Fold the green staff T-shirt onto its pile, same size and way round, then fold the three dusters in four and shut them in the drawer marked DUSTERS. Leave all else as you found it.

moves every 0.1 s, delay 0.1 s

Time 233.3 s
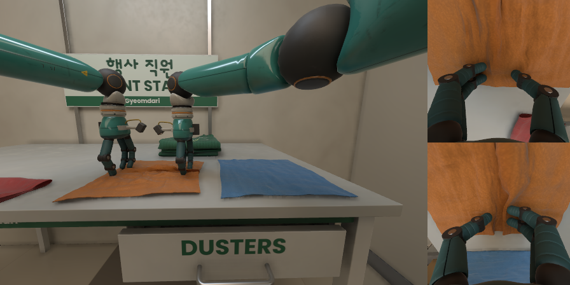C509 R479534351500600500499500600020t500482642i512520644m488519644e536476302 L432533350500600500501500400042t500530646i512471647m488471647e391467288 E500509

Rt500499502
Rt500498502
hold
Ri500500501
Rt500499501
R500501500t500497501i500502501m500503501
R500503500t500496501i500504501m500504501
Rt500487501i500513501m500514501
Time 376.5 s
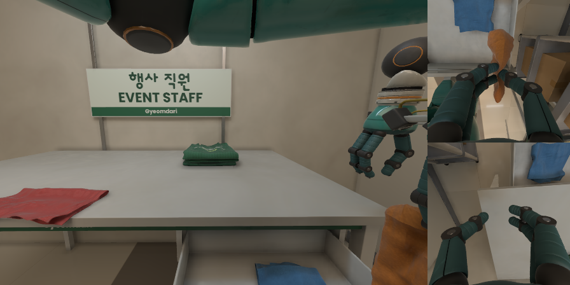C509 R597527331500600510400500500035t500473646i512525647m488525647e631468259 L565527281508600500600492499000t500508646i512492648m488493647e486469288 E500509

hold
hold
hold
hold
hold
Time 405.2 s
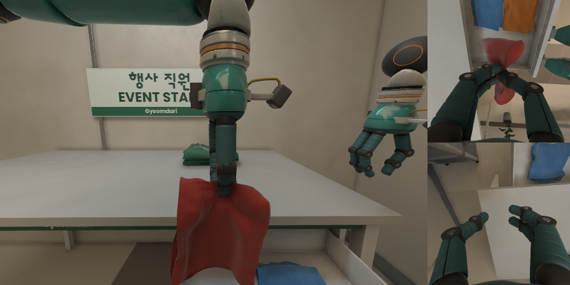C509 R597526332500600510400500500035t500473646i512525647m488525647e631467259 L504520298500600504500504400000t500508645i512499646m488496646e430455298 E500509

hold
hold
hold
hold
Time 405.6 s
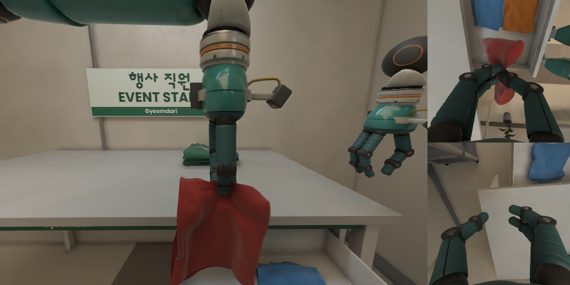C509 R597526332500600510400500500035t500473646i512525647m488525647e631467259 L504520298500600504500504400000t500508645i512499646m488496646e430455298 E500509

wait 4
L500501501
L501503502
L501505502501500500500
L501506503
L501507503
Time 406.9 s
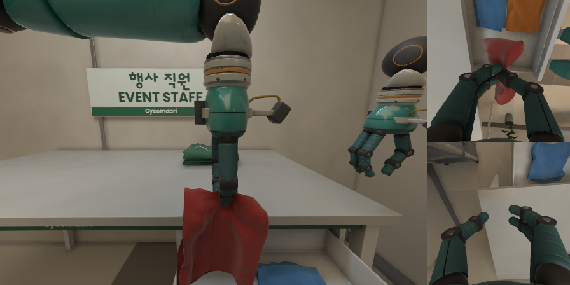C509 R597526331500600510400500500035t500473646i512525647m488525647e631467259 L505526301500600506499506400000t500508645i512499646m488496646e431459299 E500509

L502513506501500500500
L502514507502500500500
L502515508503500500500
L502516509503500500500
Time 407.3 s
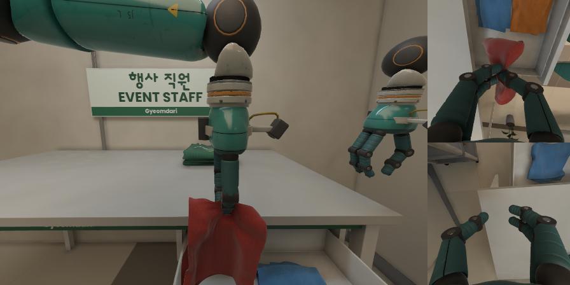C509 R597526332500600510400500500035t500473646i512525647m488525647e631467259 L506532304500600509499509400000t500508645i512499646m488496646e433462300 E500509

L501517509503500500500
L500518510503500500500
L500517511503500499500e502506500
L500517512503500500500
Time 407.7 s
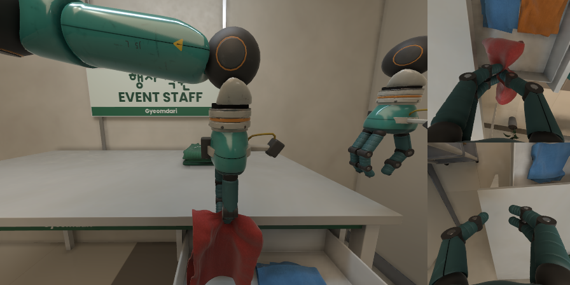C509 R597526332500600510400500500035t500473646i512525647m488525647e631467259 L506540309500599513500513401000t500508645i512499646m488496646e434466300 E500509

L500517512504500500500
L500518511504500500500
L500516510504500500500
L500517507503500500500
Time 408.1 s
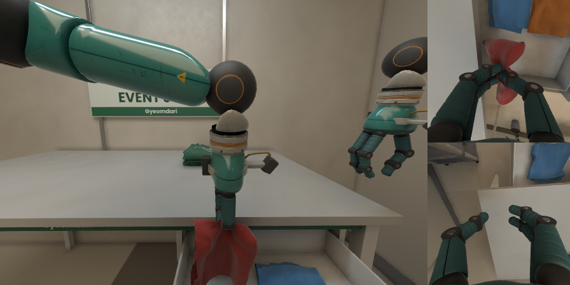C509 R597527331500600510400500500035t500473646i512525647m488525647e631467259 L506548314500598518500518402000t500508645i512499646m488496646e435470300 E500509

L500517503503500500500
L500517496504501499500
L500517490505501499500
L500515486505500500500
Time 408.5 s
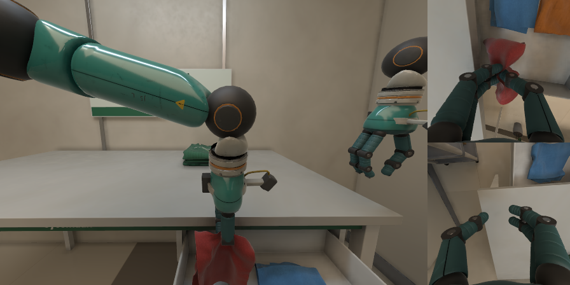C509 R597527331500600510400500500035t500473646i512525647m488525647e631467259 L506555313501597524499524403000t500508645i512499646m488496646e436474300 E500509

L500512484504500500500
L500511483503500500500
L500512483503500500500
L500511483503500500500
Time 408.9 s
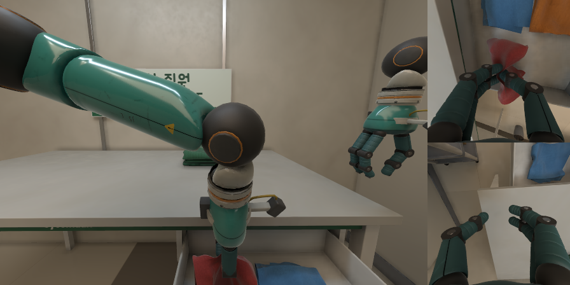C509 R597526331500600510400500500035t500473646i512525647m488525647e631467259 L506560306500596529499529404000t500508645i512499645m488497646e437478300 E500509

L500510483503500500500
L500511483503500500500
L500511483502500500500
L500511483
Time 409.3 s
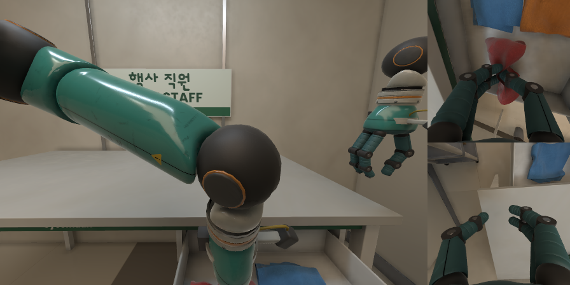C509 R597527331500600510400500500035t500473646i512525647m488525647e631467259 L506565299501594533499533406000t500508645i512499645m488497646e440482300 E500509

L500512484
L500513484
L499513485
L500514486
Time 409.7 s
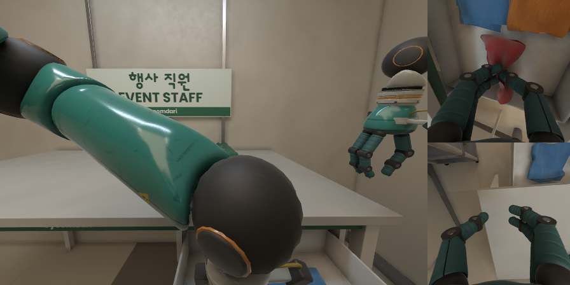C509 R597527331500600510400500500035t500473646i512525647m488525647e631467259 L506570292500594533499533406000t500508645i512499645m488497646e442487299 E500509

L500515486499500500500
L500514488498500500500
L500513489497500500500
L500513491497500500500
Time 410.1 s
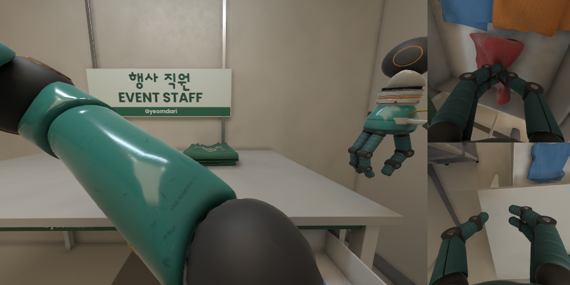C509 R597527331500600510400500500035t500473646i512525647m488525647e631467259 L506577286500595531499531405000t500508645i512499645m488497646e444492297 E500509

L500512492497500500500
L500511492
L500510493498500500500
L500509493497500500500
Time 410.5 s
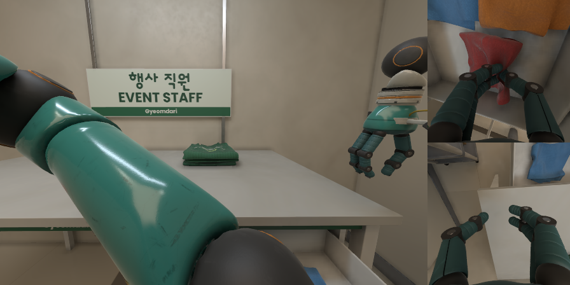C509 R597527331500600510400500500035t500473646i512525647m488525647e631467259 L506581283500596528499528404000t500508645i512499645m488496646e444496296 E500509

L500508494497500500500
L500507495498500500500
L500505496498500500500
L500504497498500500500
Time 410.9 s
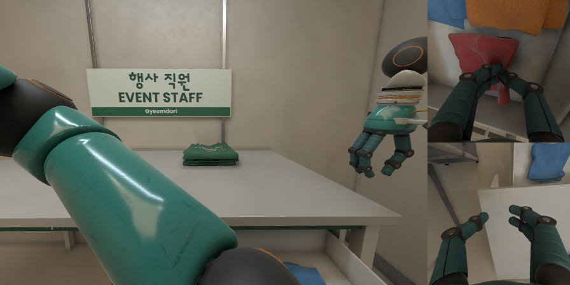C509 R597527331500600510400500500035t500473646i512525647m488525647e631467259 L506584280500597524500524403000t500508645i512499645m488496646e444498296 E500509

L500503498
L500502498
L500501499
hold
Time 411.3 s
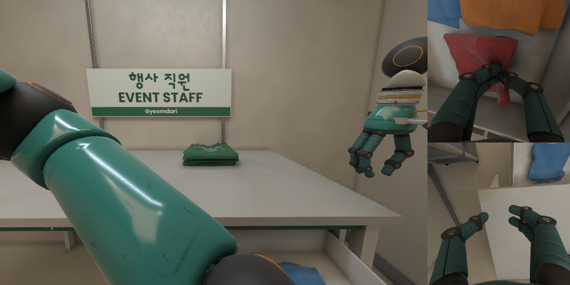C509 R597527331500600510400500500035t500473646i512525647m488525647e631467259 L506585280500597523500523403000t500508645i512499646m488496646e444499295 E500509

hold
L500502499498500500500
L500504498497500500500
L500505497497500500500
L500505496497500500500
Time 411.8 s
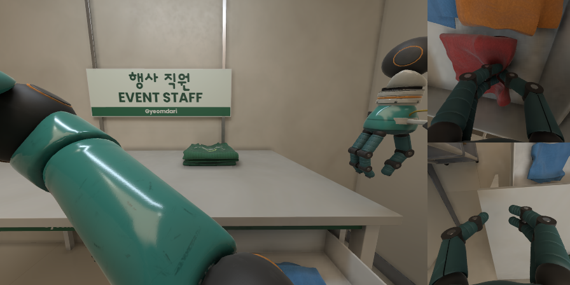C509 R597527331500600510400500500035t500473646i512525647m488525647e631467259 L506587279500598520500520402000t500508645i512499646m488496646e444500295 E500509

L500505496497500500500
L500504497497500500500
L500503498
hold
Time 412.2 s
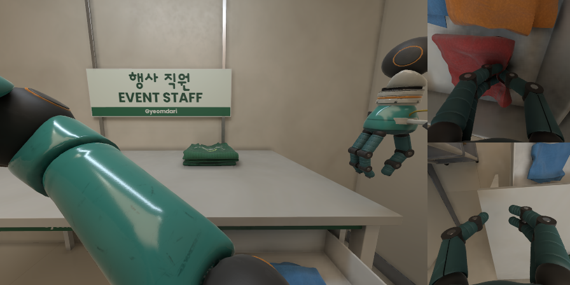C509 R597527331500600510400500500035t500473646i512525647m488525647e631467259 L506588277500599516500516401000t500508645i512499646m488496646e443500295 E500509

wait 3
Lt500476486i500516491m500518490
Lt500486493i500506496m500509495
Lt500498499i500495500m500498499
Lt500502500i500492501m500494500
Lt500503500i500492501m500494500
L500500500i500493501
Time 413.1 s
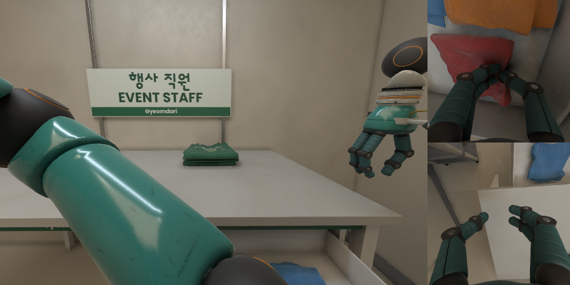C509 R597527331500600510400500500035t500473646i512525647m488525647e631467259 L506589277500599516500516401000t500509645i512494646m488492646e443501295 E500509

L500499500t500506500i500494500m500494500
L500498500t500504500i500497500m500497500
L500498500t500506500i500495500m500495500
L500498500499500500500
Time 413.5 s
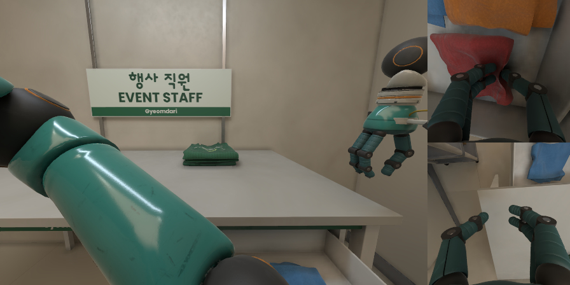C509 R597526331500600510400500500035t500473646i512525647m488525647e631467259 L506588277500599516500516401010t500514645i512487646m488487646e443500295 E500509

L500497501498500500500t500506500i500494500m500494500
L500496501498500500500
L500496500498500500500t500504500i500495500m500495500
L500497500
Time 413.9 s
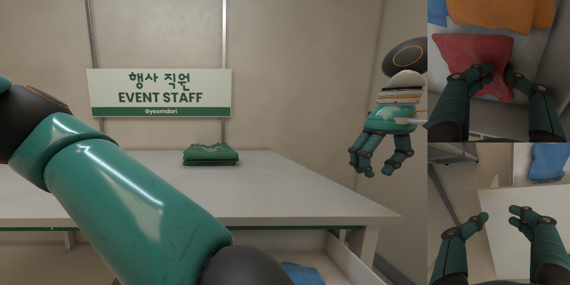C509 R597526331500600510400500500035t500473646i512525647m488525647e631467259 L506587277500599513500513401022t500520645i512482646m488482646e442499295 E500509

hold
L500499500
hold
hold
hold
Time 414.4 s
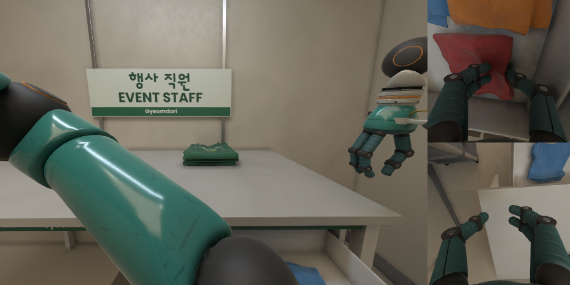C509 R597527331500600510400500500035t500473646i512525647m488525647e631467259 L506586277500599513500513401026t500522645i512479646m488479646e442499295 E500509

L500496500
L500490500t500501500i500499500m500499500
L500483499
L500479499
L500475500
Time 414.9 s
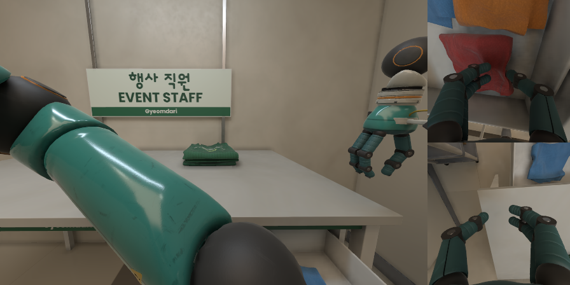C509 R597527331500600510400500500035t500473646i512525647m488525647e631467259 L506581277500599513500513401027t500522645i512478646m488478646e442495297 E500509

L500473500501500500500
L499473501
L499473502501500500500
L500473504502500501500
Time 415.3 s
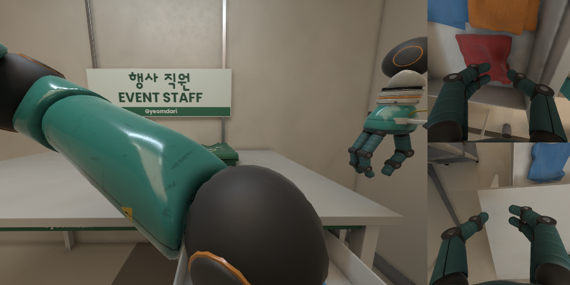C509 R597527331500600510400500500035t500473646i512525647m488525647e631467259 L506569278500599514500514401028t500523645i512478646m488478646e441487299 E500509

L500473505
L499474505501500500500
L499477505501500500500
L500482504501500500500
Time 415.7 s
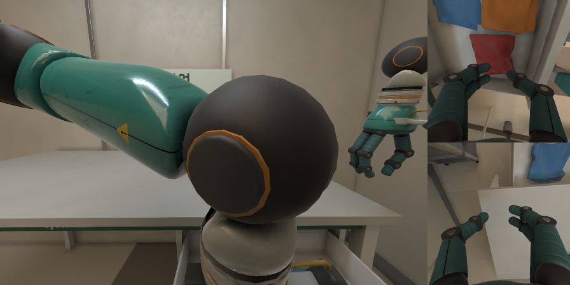C509 R597527331500600510400500500035t500473646i512525647m488525647e631467259 L506558280500599516500516401028t500523645i512478646m488478646e440480300 E500509

L500488503501500500500
L500494502
L500498501
hold
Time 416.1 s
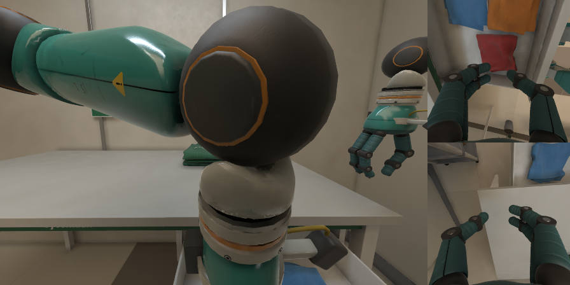C509 R597527331500600510400500500035t500473646i512525647m488525647e631467259 L506553281500599517500517401028t500523645i512478646m488478646e439477300 E500509

hold
B496500500
B486500500
B471500500
B457500499
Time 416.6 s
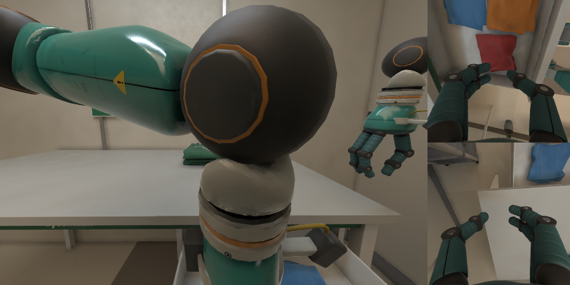C509 R597527329500600509400500500035t500473646i512525647m488525647e631467253 L506553278500599517500517401028t500523645i512478646m488478646e439477295 E500509

B446500499
B441500499
B442500499
B448500499
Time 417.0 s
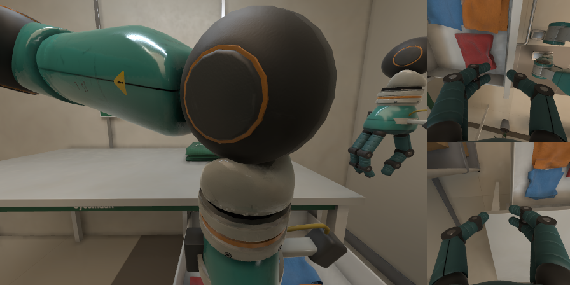C509 R597528322500600510400500500035t500473646i512525647m488525647e631469246 L506555272500598517500517402028t500523645i512478646m488478646e440479288 E500509

B457500500
B470501500
B486501500
hold
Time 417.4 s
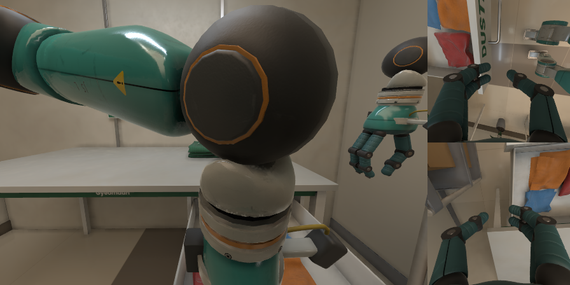C508 R595528329500599510400500499035t500473646i512525647m488525647e629469257 L504555277500598518501518402028t500523645i512478646m488478646e437479297 E500509

hold
hold
hold
hold
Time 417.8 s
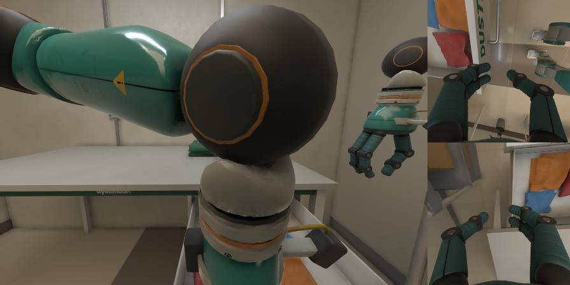C508 R595528331500600510400500499035t500473646i512525647m488525647e629469258 L504555279500599517501517401028t500523645i512478646m488478646e438479298 E500509

hold
hold
L500500505499500500500i500501500
L499499511498500500500i500500501
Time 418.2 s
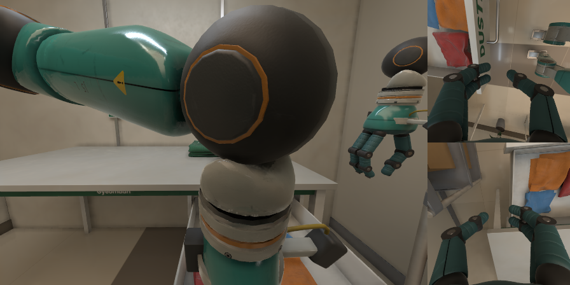C508 R595528331500600510400500499035t500473646i512525647m488525647e629469258 L504555280500599517500517401028t500523645i512478646m488478646e437479298 E500509

L499500518497500500500t500496499i500503499m500503499
L498500523496500500500t500497500i500503500m500503500
L497500529495500500500t500496499i500504499m500503500
L497499533494500500500t500489496i500509497m500508498
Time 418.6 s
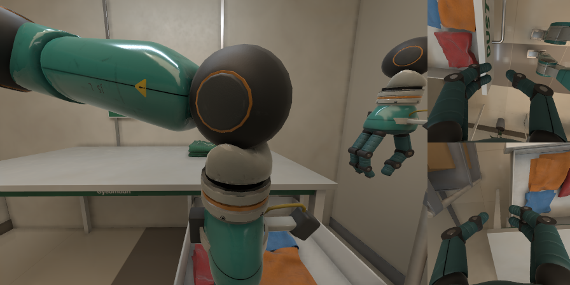C508 R595528331500600510400500499035t500473646i512525647m488525647e629469259 L503555288500599512500512401023t500520645i512481646m488480646e432478298 E500509

L497500533493500500500t500497500i500504500m500504500
L497500533493500500500i500501500m500501500
L496502533493500500500t500494499i500505499m500506499
L496505532492500500500t500498501i500503501m500503501
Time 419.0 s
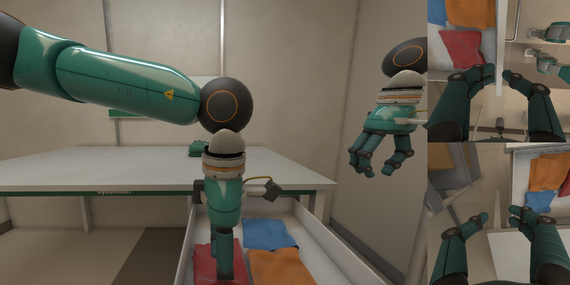C508 R595528331500600510400500499035t500473646i512525647m488525647e629469258 L502555302500600501501501400014t500516644i512485646m488485646e430478298 E500509

L495512531492500500500t500498501
L495519531491500500500t500499502i500502501m500502501
L496525526491500500500t500497501i500504500m500504500
L497527520492500500500t500496500i500504500m500505500
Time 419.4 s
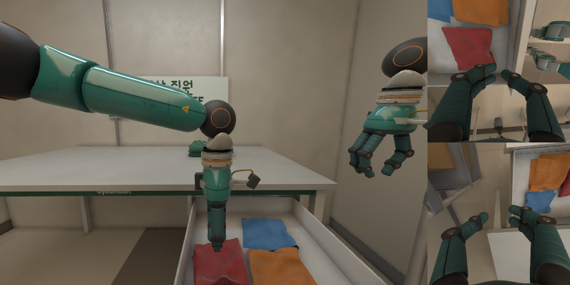C508 R595528331500600510400500499035t500473646i512525647m488525647e629469258 L500561315500599488501488401006t500512645i512489646m488488646e433485297 E500509

L498529514493500500500t500495500i500504500m500504500
L499530509494500500500t500495500i500504500m500504500
L500528505495500500500t500499500i500501500m500501500
L500524503496500500500t500492496i500506497m500507497
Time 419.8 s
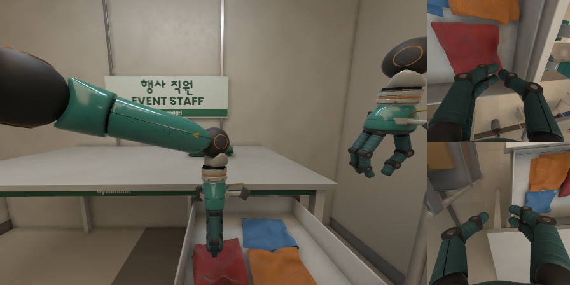C508 R595528331500600510400500499035t500473646i512525647m488525647e629469258 L499574320500597477501477403000t500506645i512493646m488493646e440494296 E500509

L500519502497500500500t500484491i500513494m500513494
L500514500498500500500t500477485i500519490m500519490
L500507500499500500500t500484491i500513494m500513494
Lt500492496i500507497m500507497
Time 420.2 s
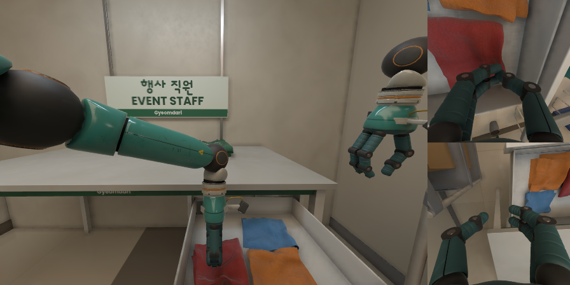C508 R595528331500600510400500499035t500473646i512525647m488525647e629469258 L499581321500596472501472404000t500501642i512498644m488498645e444498294 E500509

Lt500499500i500501500m500501500
Lt500503501i500498501m500498501
hold
hold
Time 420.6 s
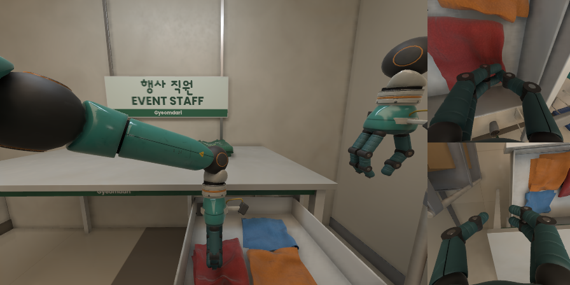C508 R595528331500600510400500499035t500473646i512525647m488525647e629469258 L499581321500596472501472404000t500504644i512496646m488496646e444498294 E500509

L501500501
hold
hold
hold
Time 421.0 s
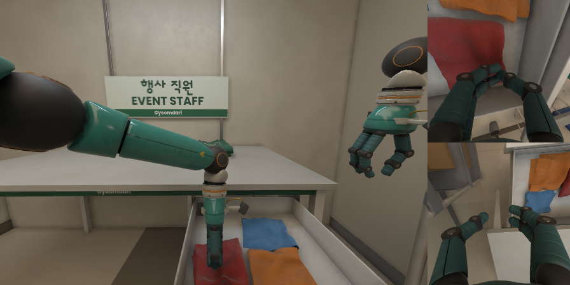C508 R595528331500600510400500499035t500473646i512525647m488525647e629469258 L499581321500596472501472404000t500505644i512496646m488496646e444498294 E500509

L500502500
L500504500499500500500
L500506499
L500508498498500500500t500499500i500501500m500501500
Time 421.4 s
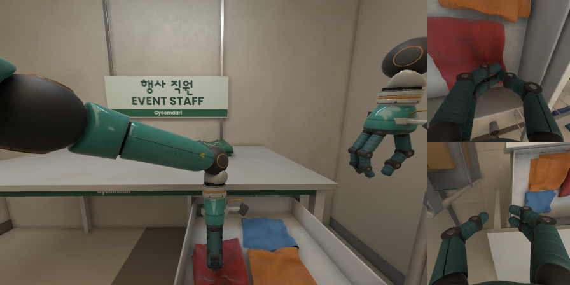C508 R595528331500600510400500499035t500473646i512525647m488525647e629469258 L499582321500596471501471404000t500505644i512496646m488496646e445499294 E500509

L500510497498500500500
L500510497498500500500
L500509496498500500500
L500509495498500500500
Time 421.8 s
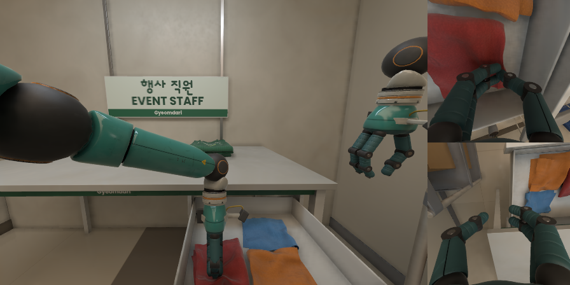C508 R595528331500600510400500499035t500473646i512525647m488525647e629469258 L499587319500595468501468405000t500504644i512496646m488496646e447502293 E500509

L499508494498500500500t500495498i500503498m500504498
L499507493498500500500t500486493i500511495m500511495
L500506492t500478487i500517491m500518491
L501505492t500479487i500517491m500517491
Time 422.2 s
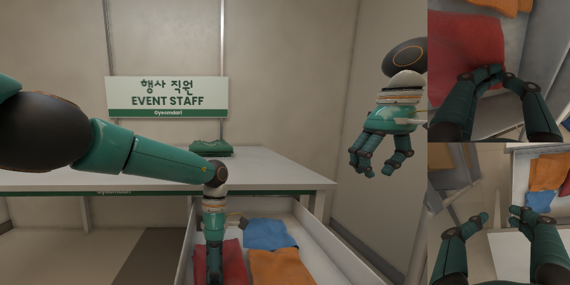C508 R595528331500600510400500499035t500473646i512525647m488525647e629469258 L499590316500594466501466406000t500501643i512498645m488498645e447504292 E500509

L500504494m500517491
L500502496
L500501498i500516491
hold
